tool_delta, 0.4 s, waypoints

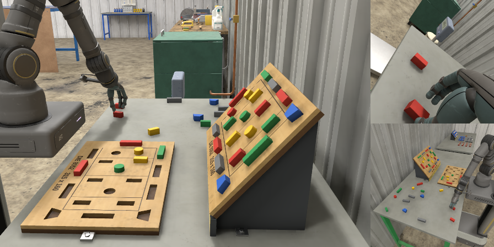R -261 392 1264, 0 100 0, 42 0 91, 32, tips 13 17 104, 18 62 105, 4 61 105. Base. Camera 433, 0 34 94, 100 1 0

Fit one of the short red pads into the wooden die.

R500501517500500500488t500505500i500493500m500492500 B500500500
